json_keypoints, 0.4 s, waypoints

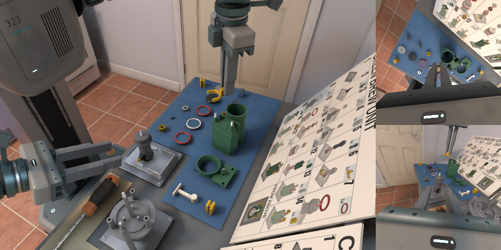R 452 -153 86, 39 85 -34, 91 -42 0, 46. L 618 109 151, 1 0 -100, 71 -70 0, 11. Camera 808 -386 538, -38 61 -70, 87 49 -4
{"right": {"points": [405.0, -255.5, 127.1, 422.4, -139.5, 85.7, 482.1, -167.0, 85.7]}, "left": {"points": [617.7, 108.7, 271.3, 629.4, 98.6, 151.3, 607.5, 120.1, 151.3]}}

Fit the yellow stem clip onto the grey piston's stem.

{"right": {"points": [405.0, -255.4, 127.1, 422.4, -139.4, 85.7, 482.1, -166.9, 85.8]}, "left": {"points": [555.4, 52.8, 265.6, 565.2, 52.0, 145.5, 544.7, 53.4, 145.6]}}
